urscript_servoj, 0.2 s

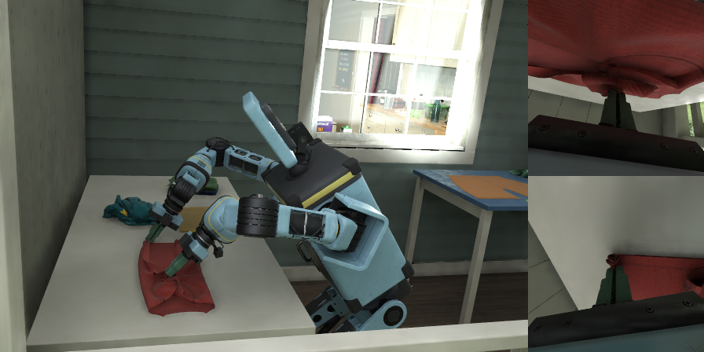R joints 141 43 -114 111 65 -63 168, 602 -199 832, 53 1 -85, -85 1 -53, 3. L joints 144 28 -115 122 52 -79 109, 556 116 857, 69 9 -72, -12 99 1, 3. Torso joints 291. Base. Camera 665 1451 1514, -26 -93 -26, -97 25 8
servoj([2.4643, 0.7428, -1.9957, 1.9406, 1.1286, -1.0923, 2.9238]) # right
rq_move(247) # right
servoj([2.5159, 0.4816, -2.0094, 2.1257, 0.9148, -1.3738, 1.9088]) # left
rq_move(248) # left
set_torso([0.291])
set_base([0.000, 0.000, 0.0000])

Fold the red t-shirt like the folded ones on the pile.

servoj([2.4265, 0.7637, -1.9692, 1.9820, 1.0413, -1.1151, 2.9679]) # right
rq_move(255) # right
servoj([2.4996, 0.4469, -2.0357, 2.1620, 0.8842, -1.4288, 2.0253]) # left
rq_move(255) # left
